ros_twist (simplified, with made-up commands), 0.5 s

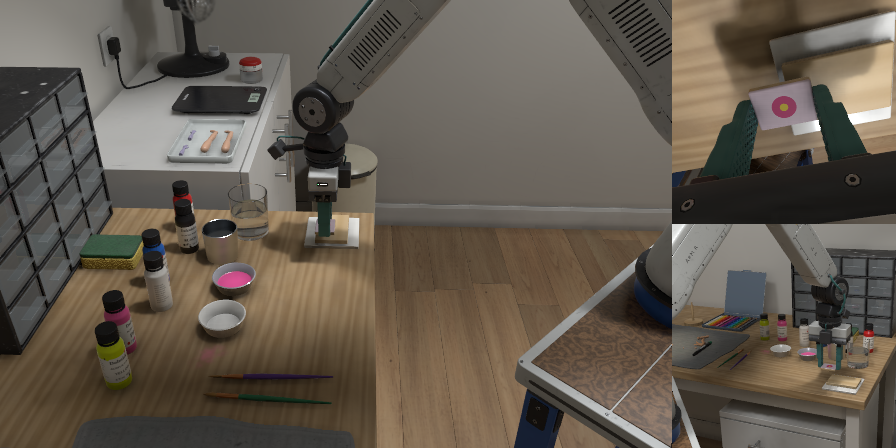R 786 189 806, 0 0 -100, 71 -71 0, 44. Camera 66 821 1407, 62 -57 -53, -68 -74 0

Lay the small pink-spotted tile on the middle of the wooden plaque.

twist: {linear: {x: 0.045, y: -0.074, z: -0.047}, angular: {x: 0.00, y: 0.00, z: 0.00}}
gripper: {position: 0.035}
